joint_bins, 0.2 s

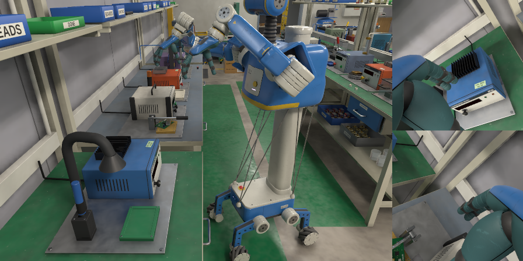R joints 71 66 -32 119 -108 102 -120, 527 -185 355, 0 0 -100, 100 0 0, 96, tips 15 -12 123, 21 106 124, 4 106 125. L joints 68 78 -23 120 83 -101 54, 492 240 396, 0 0 -100, -100 0 0, 96, tips 15 12 123, 21 -106 124, 4 -106 125. Torso joints 588. Base. Camera 806 1220 655, -26 -86 -44, -95 30 -2

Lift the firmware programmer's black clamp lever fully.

127 129 128 128 128 127 127 255 128 128 128 128 128 128 128 128 128 129 127 127 128 127 127 129 255 128 128 128 128 128 128 128 128 128 128 134 176 112
